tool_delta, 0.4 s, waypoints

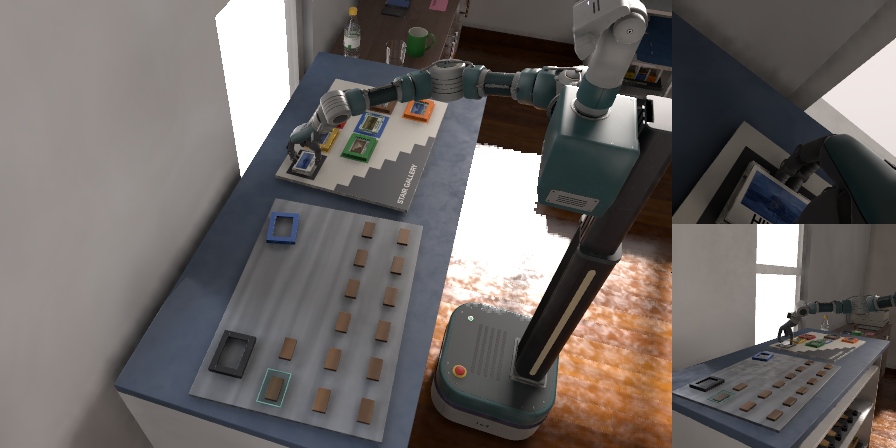R -75 1112 1230, 9 100 -2, -93 9 35, 49, tips 15 12 124, 24 76 126, 6 77 125, -10 43 56, -22 42 51. Base. Camera 1144, 1 75 66, 100 -1 0

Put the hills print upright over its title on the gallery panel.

R500503503491502500485t501516498i499491499m500492498r500499500l500500500 B500500500
